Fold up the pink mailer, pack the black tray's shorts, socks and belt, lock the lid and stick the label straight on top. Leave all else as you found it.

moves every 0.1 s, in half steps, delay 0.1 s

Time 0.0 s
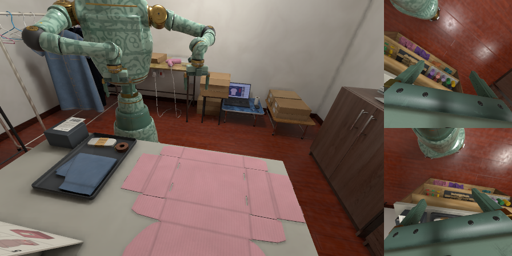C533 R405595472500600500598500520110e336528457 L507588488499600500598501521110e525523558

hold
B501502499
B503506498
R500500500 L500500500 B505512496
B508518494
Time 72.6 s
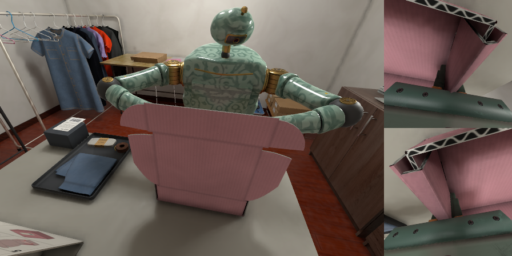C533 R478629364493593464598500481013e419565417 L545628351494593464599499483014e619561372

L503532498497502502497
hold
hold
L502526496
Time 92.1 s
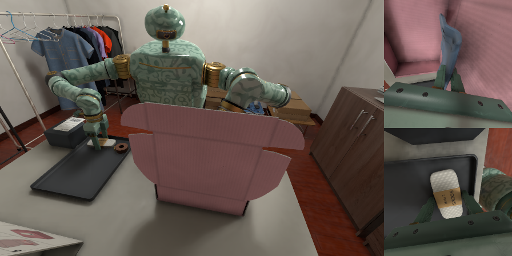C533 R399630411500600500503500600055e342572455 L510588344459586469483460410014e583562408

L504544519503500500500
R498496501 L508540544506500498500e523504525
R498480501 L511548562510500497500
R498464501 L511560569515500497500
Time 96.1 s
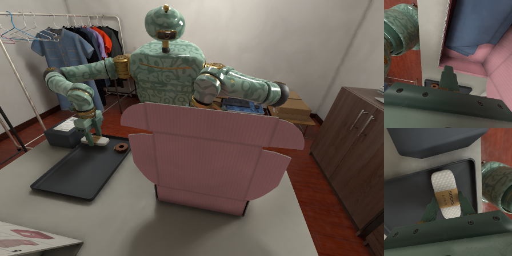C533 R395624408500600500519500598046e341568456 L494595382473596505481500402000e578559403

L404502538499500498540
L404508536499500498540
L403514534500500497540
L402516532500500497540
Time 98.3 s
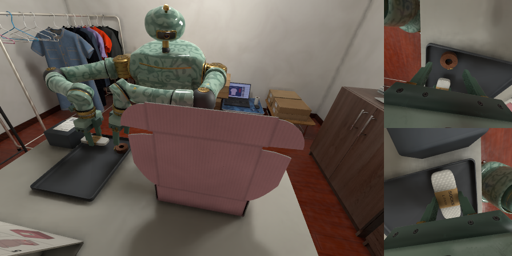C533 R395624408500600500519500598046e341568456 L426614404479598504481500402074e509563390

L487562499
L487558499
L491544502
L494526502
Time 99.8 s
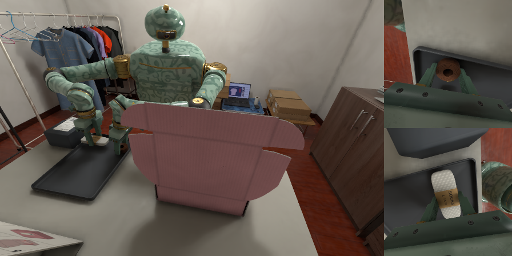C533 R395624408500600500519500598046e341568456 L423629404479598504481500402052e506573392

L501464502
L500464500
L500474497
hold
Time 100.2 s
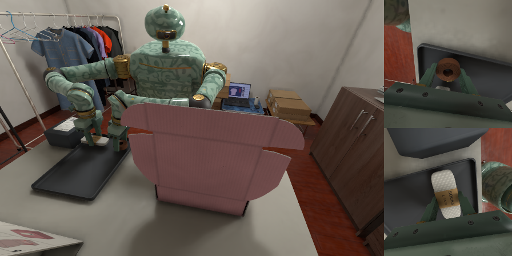C533 R395623408500600500519500598046e341568456 L423624404479598504481500402052e506569391

hold
hold
R513466473 L511468472
R527436445 L526440444
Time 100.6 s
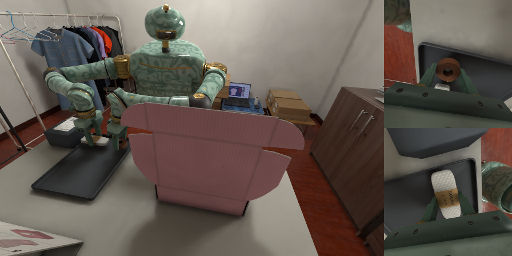C533 R395624408500600500519500598046e341568456 L423623403479598504481500402052e506568391

R550428436499500498500 L546432434
R567442446498500494500 L561444441
R583456461497500490500 L576458449
R597468473497500490500 L591472458
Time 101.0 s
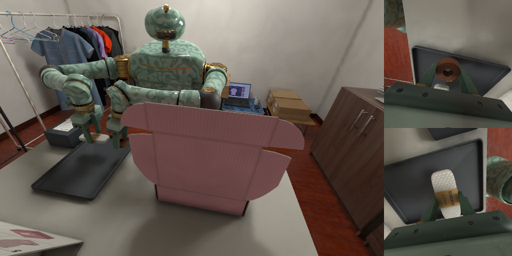C533 R404611396502600500519500598046e348561443 L431611391479598504481500402052e515561388

R603474479497500490500 L596480464
R605478480497500490500 L597482466
R603480481497500490500 L597484466
R606480482497500490500 L600484467
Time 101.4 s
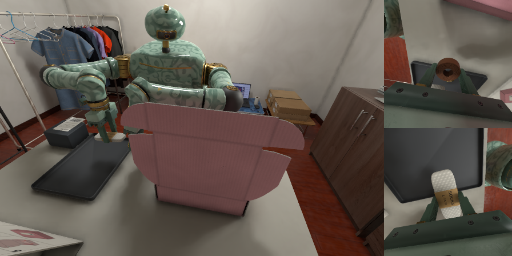C533 R425605390509600498519500598046e360558430 L450606382479598504481500402052e534559387

R606480482497500490500e571502455 L600484467
R605482480496500488500 L599486469
R603488479498500487500 L600490471
R605492477499500488500 L600494471
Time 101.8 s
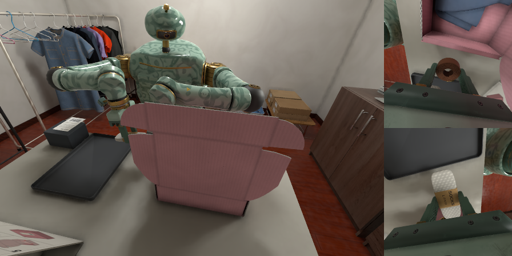C533 R447601386516599497519500598046e375557420 L471603374479598504481500402052e552558391

R605494475497500490500 L600496471
R605496475497500490500 L601498473
R603498474496500491500 L601498475
R603502474496500491500 L601500475
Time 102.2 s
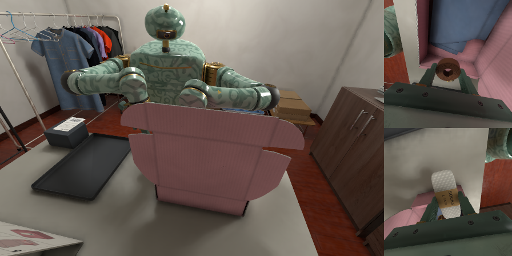C533 R469600380523597496519499598046e392558413 L492602367479598504481500402052e568560397

R604506473 L601504475
R601514473 L598512478
R589536476 L588534478500500500500
R572562479 L573558481
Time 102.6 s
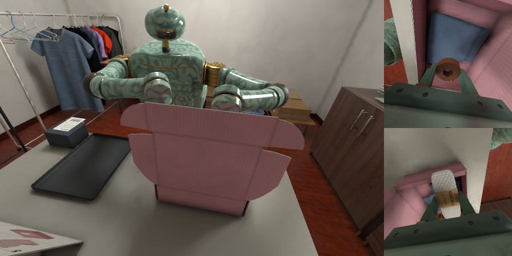C533 R491602374527596495519500598046e414560411 L513603361479598504481500402052e580561405

R547588483 L548582487
R524596489 L526590491
R508578494 L509572496
R500550497 L504546499
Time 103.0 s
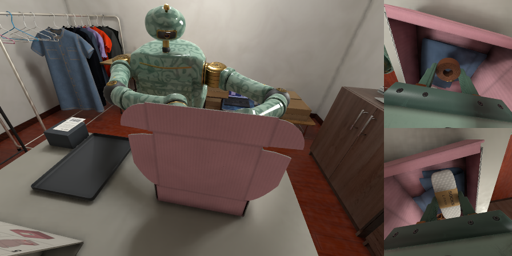C533 R502618370527596495519500598046e427569413 L524619358479598504481500402052e584568410

R500526500 L501524502
R498516501500500500524 L501512502499500498518
R497512500
L498500501500500500500
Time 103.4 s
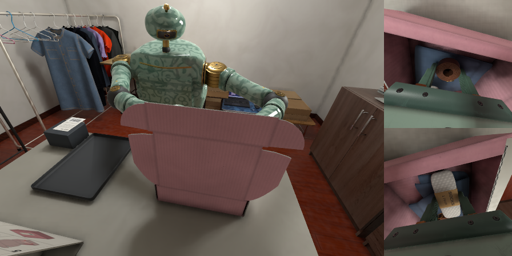C533 R503625370527596494518501598048e429573414 L525626357480598504481500402053e584571410

hold
L500498500
R500494500 L500494500
R498482501 L500482500
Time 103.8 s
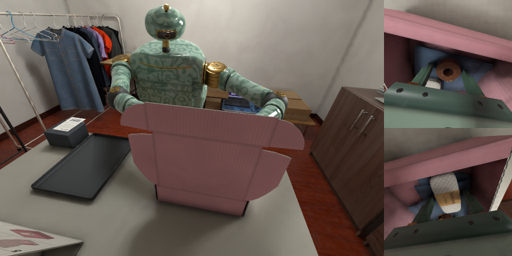C533 R503626370527596495519500598070e428573414 L525626357480598504481500402070e584571410

R497448502 L501448502
R494414505 L504416502
R489400506 L506416501
R483406507 L506436501
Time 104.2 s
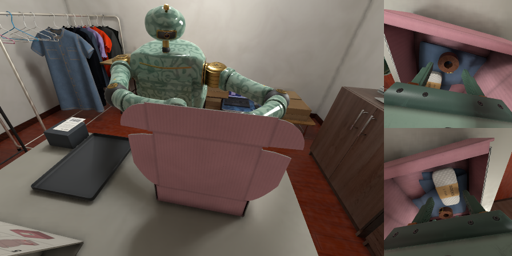C533 R502616370527596495519500598070e427568413 L526617357480598504481500402070e584568410

R462426516501500502500 L503448500501500502500
R437448526501500504500 L497448502
R419472535502500509500 L486450505502500506500
R414490538503500515500 L478454507503500510500
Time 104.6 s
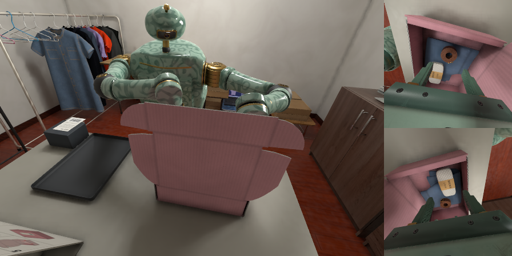C533 R494600373526596494519501598070e418559411 L526604357479598504481500402070e584563410

R412498540504500519500 L470462510501500512500
R411498538504500519500 L463468514501500512500
R410498539504500519500 L456474518503502510500
R410500539504500519500 L453476514503502510500
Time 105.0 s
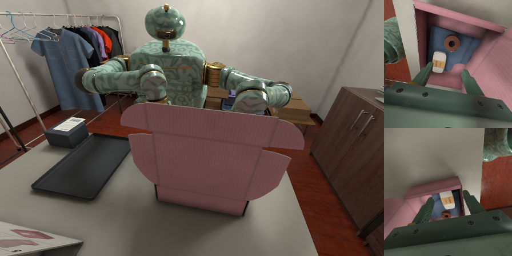C533 R476598381515599496519501598070e402555412 L520596359472596505481500402070e584560409

R411500541507500520500 L453478514501500512500
R417498539506500518500 L456482515501500512500
R446498525504500512500 L473488510
hold
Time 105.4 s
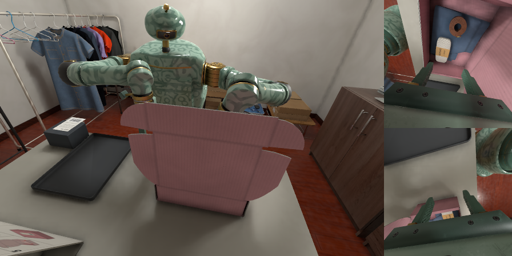C533 R458598389502600499519501598070e389549415 L511592362464593507481500402070e582560407

hold
L501500502
hold
B500506500
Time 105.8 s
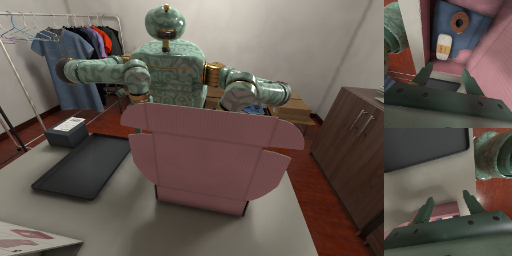C533 R456598390500600500519500598070e388548415 L510591363463593507481500402070e581560407

R500500503 B501516500
B501528500
B502538500
B502547500
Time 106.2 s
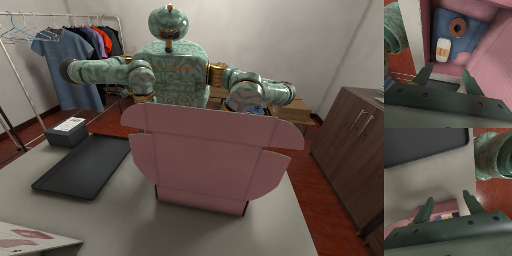C533 R459598390500600500519500598070e394548414 L513591362464593507481500402070e587560405

B502554500
B502558501
B502561501
B503560500
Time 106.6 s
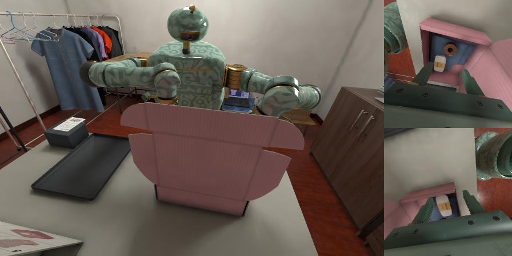C533 R483598384500600500519500598070e415548409 L537591356464593507481500402070e608560400

B503557500
B502552500
B501545500
B501536501
